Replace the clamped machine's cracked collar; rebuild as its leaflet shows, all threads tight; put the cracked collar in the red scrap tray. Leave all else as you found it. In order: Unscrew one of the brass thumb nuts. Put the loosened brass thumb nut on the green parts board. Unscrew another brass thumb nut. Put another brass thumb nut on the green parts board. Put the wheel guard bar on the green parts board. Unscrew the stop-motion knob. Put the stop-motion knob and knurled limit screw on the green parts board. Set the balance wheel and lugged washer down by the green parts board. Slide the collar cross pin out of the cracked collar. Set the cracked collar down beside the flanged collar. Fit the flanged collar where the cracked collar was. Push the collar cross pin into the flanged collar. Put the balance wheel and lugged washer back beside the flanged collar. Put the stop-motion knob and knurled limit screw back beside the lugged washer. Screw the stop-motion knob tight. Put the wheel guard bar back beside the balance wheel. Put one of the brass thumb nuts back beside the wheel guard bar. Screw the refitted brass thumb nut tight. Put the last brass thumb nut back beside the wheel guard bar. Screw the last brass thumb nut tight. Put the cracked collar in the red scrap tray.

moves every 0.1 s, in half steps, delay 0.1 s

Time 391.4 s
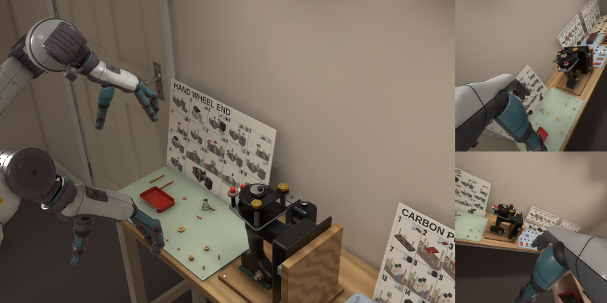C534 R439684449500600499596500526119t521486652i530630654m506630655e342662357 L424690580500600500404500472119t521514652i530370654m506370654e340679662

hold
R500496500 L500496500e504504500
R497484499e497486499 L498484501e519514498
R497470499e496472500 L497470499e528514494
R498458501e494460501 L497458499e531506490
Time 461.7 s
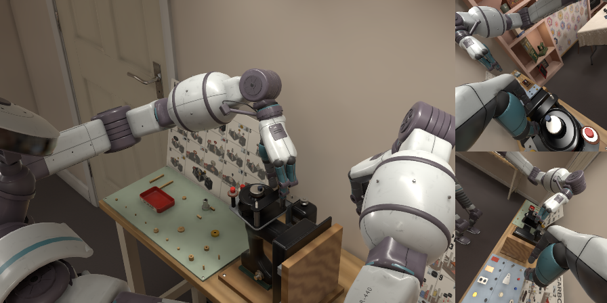C534 R566694475510598486443517580004t522540653i524576655m508554593e530671372 L520714532504600494459507591018t521469653i523417655m509445593e414704588

L523500540t500499500
L551500525
L559502532
L555504518
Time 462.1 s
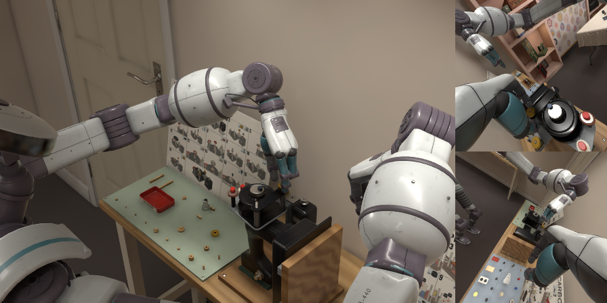C534 R566694475510598486443517580004t522540653i524576655m508554593e530671372 L524714539503600493460508591018t522467653i523411656m509445593e413703589

L547504469t499500500i500507499
L519500442i500502499
L475496456e489502510
L457496485i500499500
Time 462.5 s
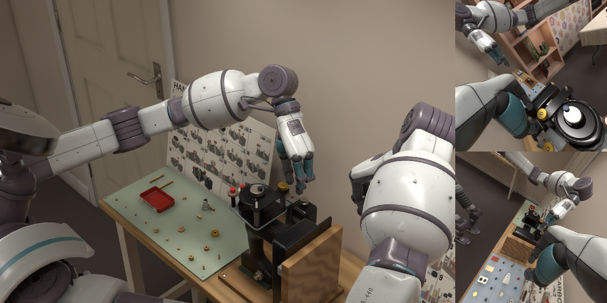C534 R566694476510598486443517580004t522540653i524576655m508554593e530671372 L531714535503600493459507591015t521467653i523418655m509445593e421701583

L469498499
L488500499t506498500
Lt506496500
Lt506496500
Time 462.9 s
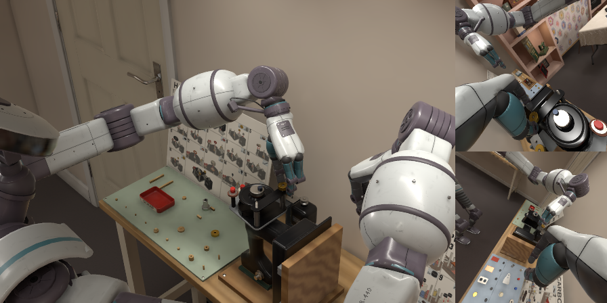C534 R566694475510598486443517580004t522540653i524576655m508554593e530671372 L525714534503600494459507591018t519470653i523417655m509445593e416702587

hold
L487500486t505494499
L470500470t504493499
L457500485t504492499
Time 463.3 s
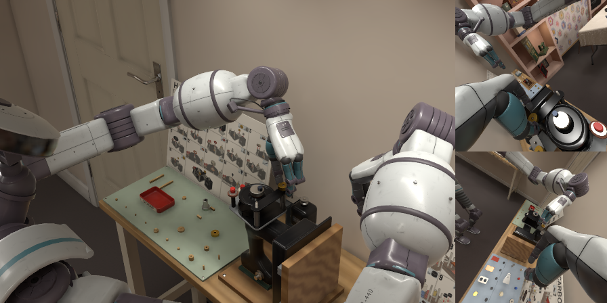C534 R566694475510599486443517580004t522540653i524576655m508554593e530671372 L524714533503600494459507591021t521472654i523417655m509445593e416702587

L456498529t503491498
L481500558t499497499
L522502543t497502500
L551502525t497504501e537480480
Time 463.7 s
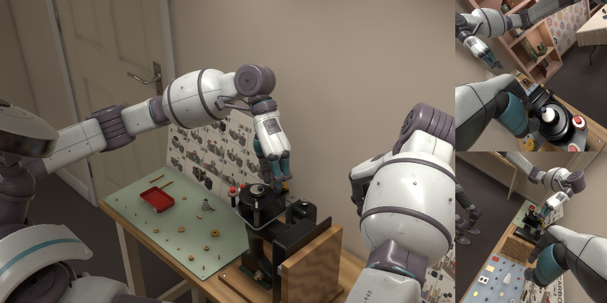C534 R566694475510599486443517580004t522540653i524576655m508554593e530671372 L518714538504600494459507591012t524464652i523417655m509445593e410704591

L561500531t498503501e539474480
L557502518i499507499
L547504469i500508499
L518500443i500502500
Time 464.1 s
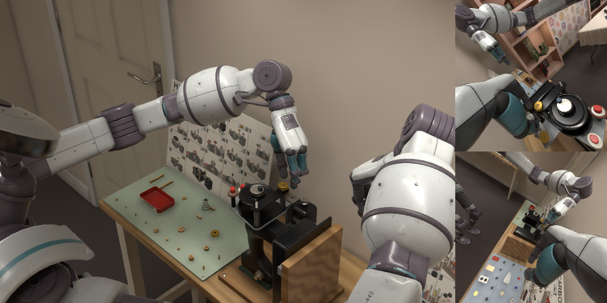C534 R567694475510599486443517580004t522540653i524576655m508554593e530671372 L529714540503600493459508591016t522468653i523416655m509445593e417701586

L475498456
L446498474i500499500
L443500472e461514525
L448500487t507496500e463508524
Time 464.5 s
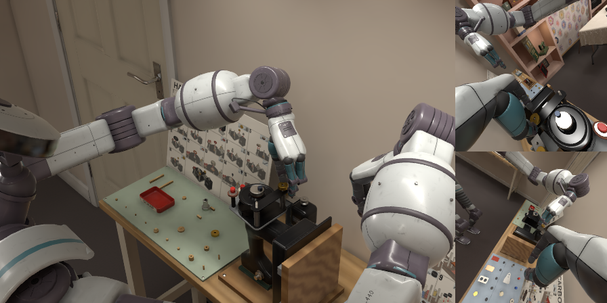C534 R566694475510599486443517580004t522540653i524576655m508554593e530671372 L525714532503600494459507591022t515473654i523417655m509445593e417703586

L454500530t507492499e457508527
L482500555t503495499e473504517
L523500540t500499500e511492495
L551500525e539482480
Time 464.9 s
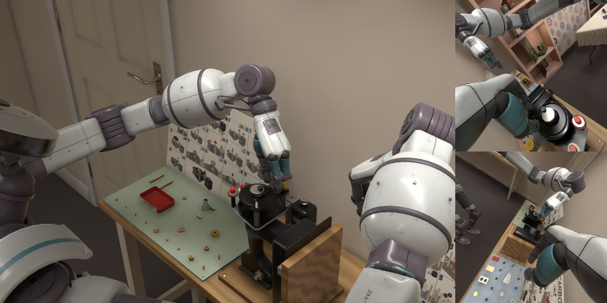C534 R566694475510599486443517580004t522540653i524576655m508554593e530671372 L518714537504600494459507591015t523466653i523417655m509445593e409704591

L561502531t498501500e540480477
L557504518i499507499e538480478
L546504470i500508499
L518500443i500502500
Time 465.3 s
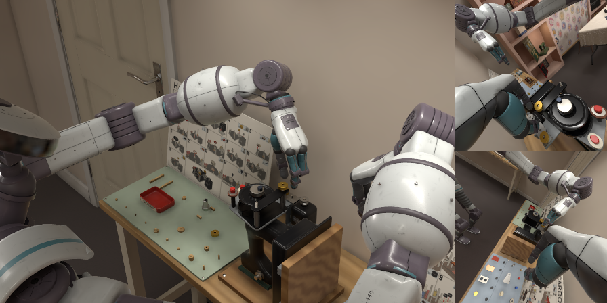C534 R567694475510599486443517580004t522540653i524576655m508554593e530671372 L529714540503600493459508591016t521467653i523416655m509445593e417701586

L475496456
L449496475i500499500
L443500472
L448500487t507496500
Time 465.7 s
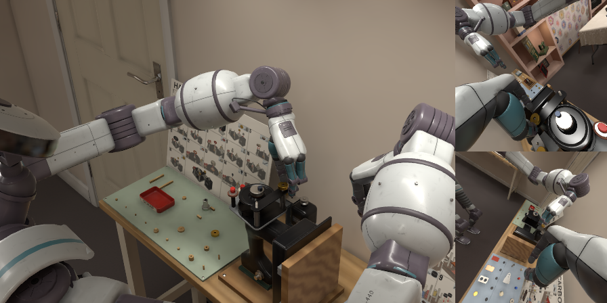C534 R566694475510599486443517580004t522540653i524576655m508554593e530671372 L525714532503600494459507591021t515473653i523417655m509445593e417702586

L453500531t508491500e456504529
L482500555e470496521
L521500541t500499500
L551502525t499501500
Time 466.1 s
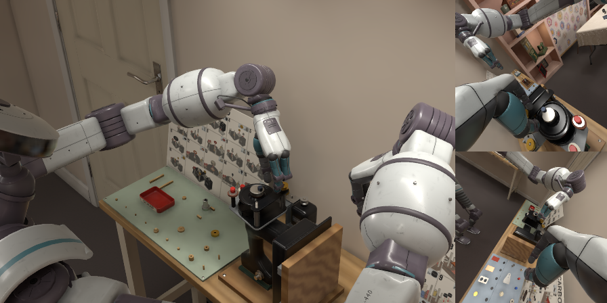C534 R566694475510599486443517580004t522540653i524576655m508554593e530671372 L518713537504600494459507591014t523466653i523417655m509445593e409704591

L561502531
L556504516t499501500
L545502468i500507499
L518500443i500502500
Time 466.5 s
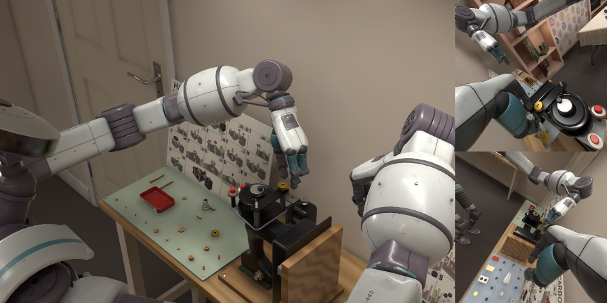C534 R567694475510599486443517580004t522540653i524576655m508554593e530671372 L529714540502600493459508591016t522467653i523416655m509445593e417701586

L475498456i499500500e488504508
L447498476i500499500e462510527
L443498473e462512527
L448500487t505494499
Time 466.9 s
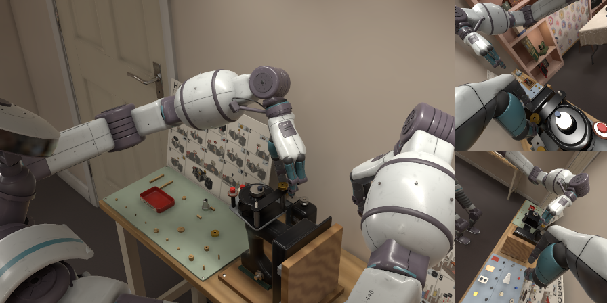C534 R566694475510599486443517580004t522540653i524576655m508554593e530671372 L525714532503600494459506591022t517474654i523417655m509445593e417702586

L455500532t504492499
L482498557t501497499
L523502540
L551502525t499501500
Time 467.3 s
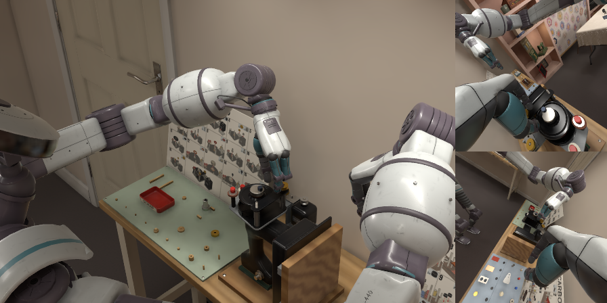C534 R566694475510599486443517580004t522540653i524576655m508554593e530671372 L518714538504600494459507591015t522466653i523417655m509445593e410704591

L560502529
L554504517i499507499
L546502470i500507499e540484472
L518498443i500502500e523492483
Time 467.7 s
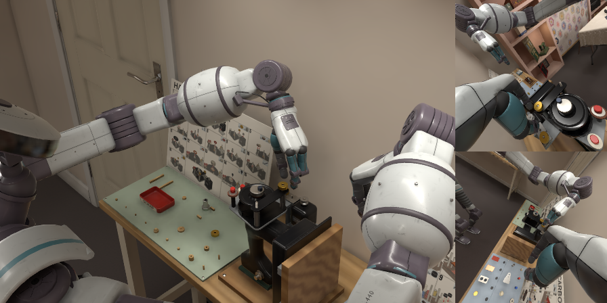C534 R567694475510599486443517580004t522540653i524576655m508554593e530671372 L529714540502600493459508591016t522467653i523416655m509445593e417702586

L477496456i500499500e488504508
L448500474i500499500
L443500473
L452500478t505495500
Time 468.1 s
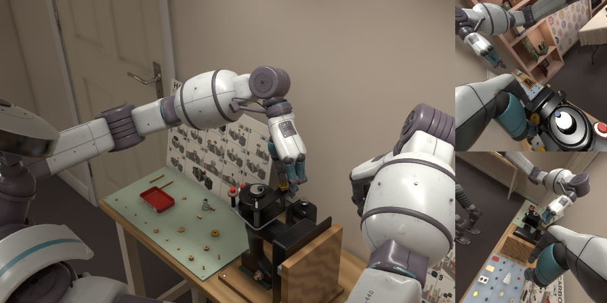C534 R566694475510599486443517580004t522540653i524576655m508554593e530671372 L525714532503600494459507591022t517474653i523417655m509445593e417702586

L466500503t504491499
L495500527501500502500t502496500
L528502531504500505500t500499500
L539500522504500505500t499501500
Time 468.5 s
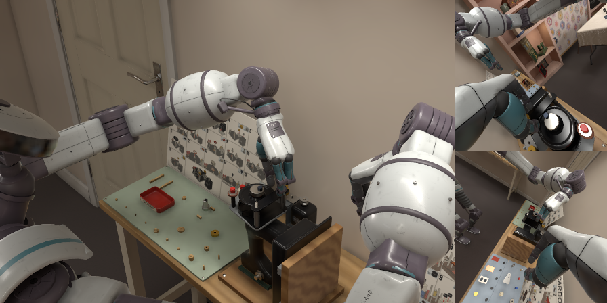C534 R566694475510599486443517580004t522540653i524576655m508554593e530671372 L520714534503600495459506591014t522466653i523417655m509445593e412704589

L524500509504500503500
hold
hold
L498498501
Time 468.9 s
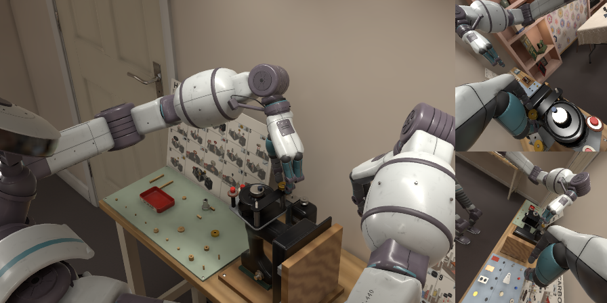C534 R566694475510599486443517580004t522540653i524576655m508554593e530671372 L524714536501600497459504591015t521467653i523417655m509445593e416701587

Lt500497500i500503500
Lt500496500i500504500
Lt500496500i500504500
Lt500496500i501505500
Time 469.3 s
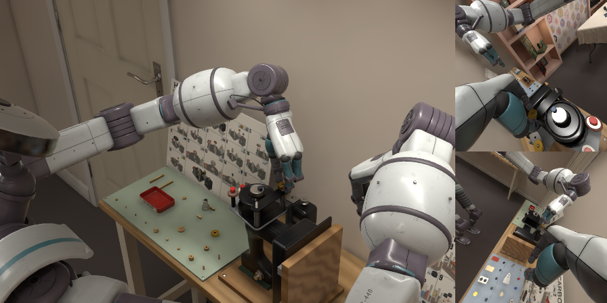C534 R566694475510599486443517580004t522540653i524576655m508554593e530671372 L524714536501600497459504591011t522464653i523420655m509445593e416701587

Lt500501500i500502500
Lt500497499i500504499m500500499
Lt501492498i501508498m500501496
Lt501488497i502511497
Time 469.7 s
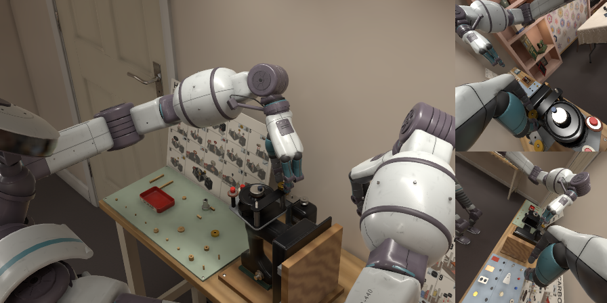C534 R566694475510599486443517580004t522540653i524576655m508554593e530671372 L524714536501600497459504591010t521463653i523421655m509445592e416701587

Li502511497m500500496
Lt501487497i502512497m500500496
Li502512496m500500496
Lt502487497i501513496m500500496
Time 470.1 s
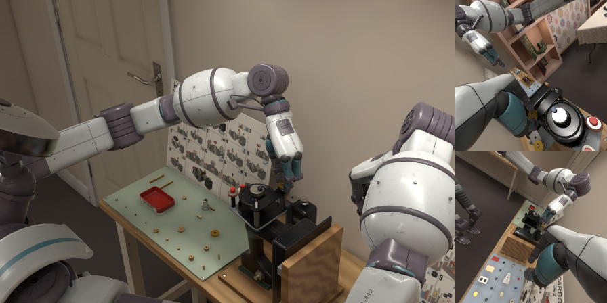C534 R566694475510599486443517580004t522540653i524576655m508554593e530671372 L524714536501600497459504591007t521462653i524423655m509446587e416701587

Lt503487497m500500496
L500496500m500500496
L500490500m500500496
L500482500m500499497
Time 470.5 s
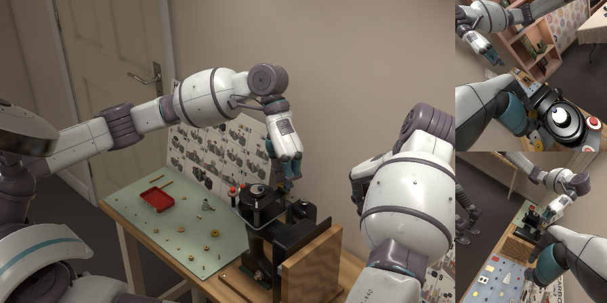C534 R566694475510599486443517580004t522540653i524576655m508554593e530671372 L524713536501600497459504591007t521462653i523423654m509446582e416701587

L500478500e504478503
L497468504e500476504
L493458510
L480458529500496500500
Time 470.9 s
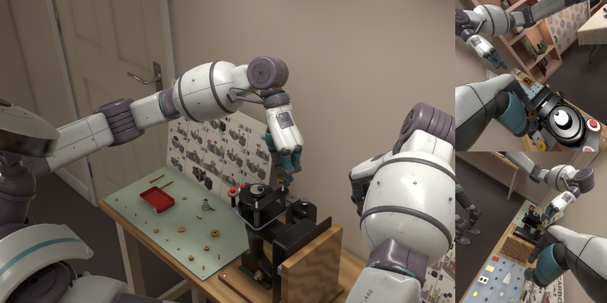C534 R566694475510599486443517580004t522540653i524576655m508554593e530671372 L524708536501600497459504591008t521462653i524423654m509445579e417698587

L462472555500492500500
L444486579500488500500
L436494590500488500500e425500546
L435496592500488500500e419500544
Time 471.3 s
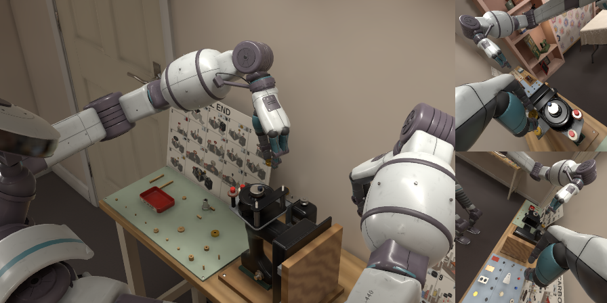C534 R566694475510599486443517580004t522540653i524576655m508554593e530671372 L516702548502600497453503588008t521462653i524423654m509445579e409696592

L437496591500488500500e421502539
L438498589498488501500e423506534
L439502591499486503500e422504532
L440516590501486502500e422510527
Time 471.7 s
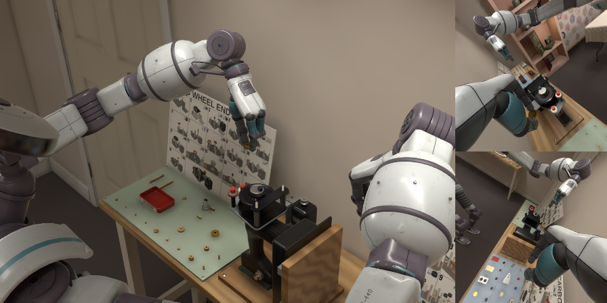C534 R566694475510599486443517580004t522540653i524576655m508554593e530671372 L502702567503600497446504584008t521462653i524423654m509445579e393697601

L442536584501484502500e422520523
L452558573500484500500t504486496m500499499e426528517
L467580557500486500500e436538510
L482598537501488502500e451544503
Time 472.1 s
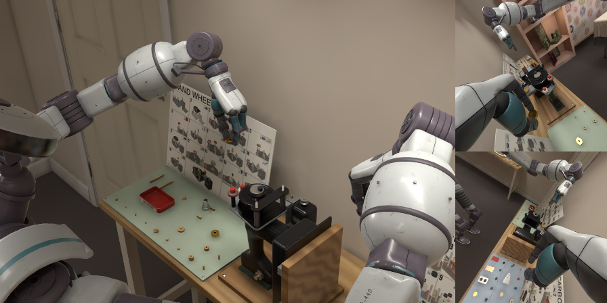C534 R566694475510599486443517580004t522540653i524576655m508554593e530671372 L491711583503600497437504577008t522462653i523423654m509444579e376701606

L494608520501490502500e463548497
L499610512500490500500e466550494
L501610506500490500500e470548492
L501610506500490500500e473548490
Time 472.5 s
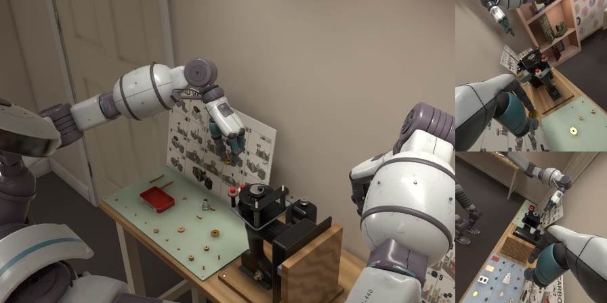C534 R566694475510599486443517580004t522540653i524576655m508554593e530671372 L490733587502600497431504572008t523462653i523423655m509444578e368710605

L502610508502490499500e478544490
L502610508502490499500
L503608507500490500500
L503602505500490500500
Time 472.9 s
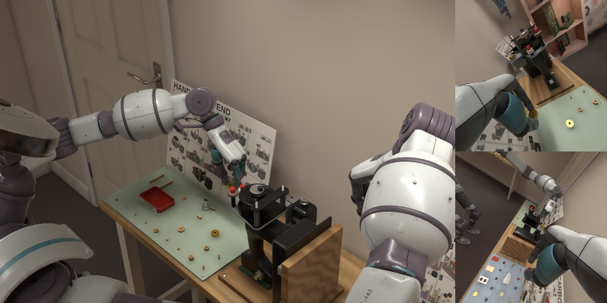C534 R566694475510599486443517580004t522540653i524576655m508554593e530671372 L490756589502600498426503567008t523462653i523423655m509444578e363720603

L501594506500492500500
L501584506501492497500e486532489
L502574504501494497500e489526490
L501562502502494499500e491522491
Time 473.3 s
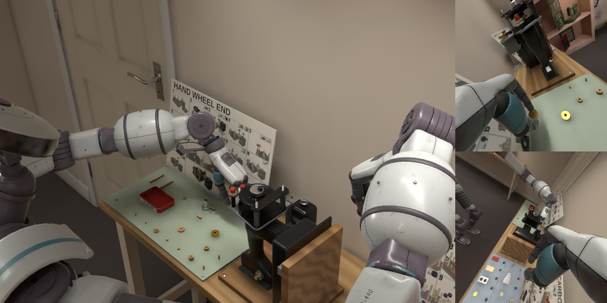C534 R566694475510599486443517580004t522540653i524576655m508554593e530671372 L491774590502600497422504563008t523462653i523423655m509444578e361728600

L501552502e496520491
L500542500e497516493
L500530500
L500518500
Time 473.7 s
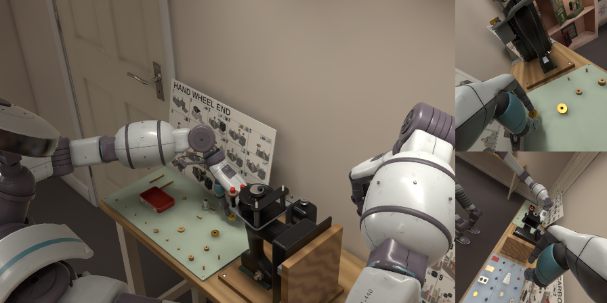C534 R566694475510599486443517580004t522540653i524576655m508554593e530671372 L491785591502600498421503561008t523462653i523423655m509444578e360732599

hold
hold
L500500500t501487496
hold
hold
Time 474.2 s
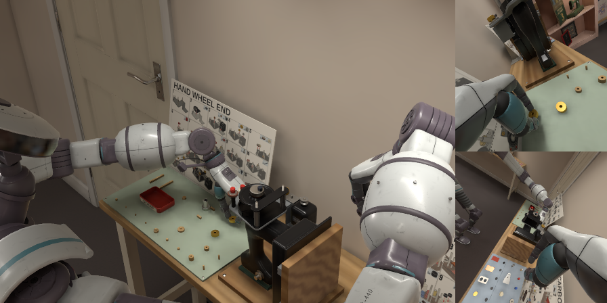C534 R566694475510599486443517580004t522540653i524576655m508554593e530671372 L491786591503600498421503561008t523462653i523423655m509444578e360733598

L500502500
L500506500
L500508500
L500510500
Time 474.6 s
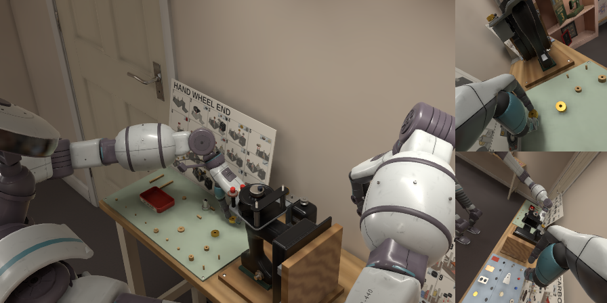C534 R566694475510599486443517580004t522540653i524576655m508554593e530671372 L491787591503600498421503561008t522462653i523423654m509444578e360733598

L500510500
L500510500
L502508499
L502508499
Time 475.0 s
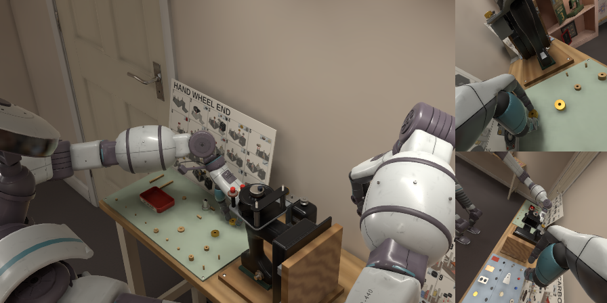C534 R566694475510599486443517580004t522540653i524576655m508554593e530671372 L491789591503600498421503561008t522462653i523423654m509444578e360734597

L500500500
hold
L500500500
hold
